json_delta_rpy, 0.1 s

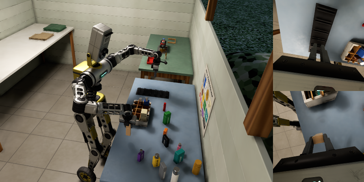R 441 -223 135, -7 33 -94, 98 22 0, 33. L 389 460 196, 0 0 -100, 25 -97 0, 13. Base. Camera 924 -1293 1189, -32 78 -54, 91 41 5

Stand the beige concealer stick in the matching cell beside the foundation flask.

{"right": {"position": {"x": -4.7, "y": 25.7, "z": 7.3}, "grip": 0.18}}
